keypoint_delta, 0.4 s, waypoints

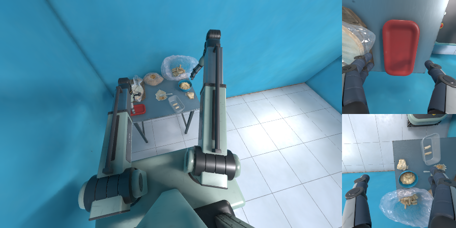R 216 547 635, 0 100 0, -97 0 -23, 126, tips 0 -75 146, 12 74 147, -12 74 147. L -305 760 527, -5 100 -1, 23 0 -97, 114, tips 0 66 145, 12 -65 147, -12 -65 146. Camera 1562, 0 86 51, 100 0 0

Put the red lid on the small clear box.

R500500500 L501519500499501501498500501t500499500i500500500m500500500
